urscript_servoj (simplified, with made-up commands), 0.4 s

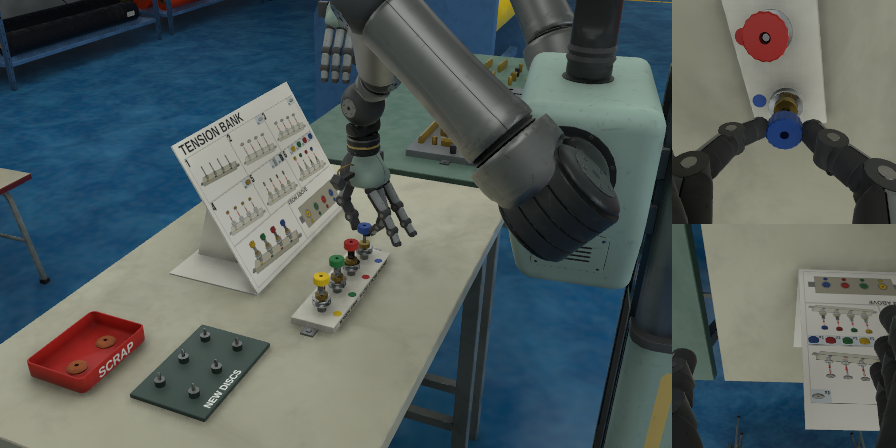R joints -26 146 27 84 -82 50 25, 528 -400 304, 0 0 -100, 0 100 0, 126, tips 0 -75 145, 23 74 147, 0 74 147, -23 74 147. L joints 132 -13 -121 101 -43 34 6, 404 -113 86, -3 2 -100, 93 -35 -3, 21, tips 0 21 145, 23 -87 140, 0 -18 146, -23 -90 139. Torso joints 671. Base. Camera 89 1028 701, 27 -84 -46, -95 -30 -1
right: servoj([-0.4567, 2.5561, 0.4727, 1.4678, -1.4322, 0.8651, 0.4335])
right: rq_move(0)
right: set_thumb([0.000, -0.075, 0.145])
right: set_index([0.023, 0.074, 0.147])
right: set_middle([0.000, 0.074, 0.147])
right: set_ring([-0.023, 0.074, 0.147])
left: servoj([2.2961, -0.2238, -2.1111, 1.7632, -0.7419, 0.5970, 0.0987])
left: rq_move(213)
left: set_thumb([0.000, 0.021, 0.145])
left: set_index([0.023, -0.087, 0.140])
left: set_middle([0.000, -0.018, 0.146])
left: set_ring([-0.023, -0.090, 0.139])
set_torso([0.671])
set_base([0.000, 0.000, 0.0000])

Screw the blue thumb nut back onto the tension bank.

right: servoj([-0.4576, 2.5573, 0.4731, 1.4664, -1.4322, 0.8658, 0.4332])
left: servoj([2.3581, -0.2738, -2.1554, 1.7708, -0.6623, 0.6115, -0.7842])
left: rq_move(243)
left: set_thumb([0.000, 0.016, 0.143])
left: set_middle([0.000, -0.011, 0.144])
left: set_ring([-0.023, -0.093, 0.137])
set_base([0.000, 0.000, -0.0003])
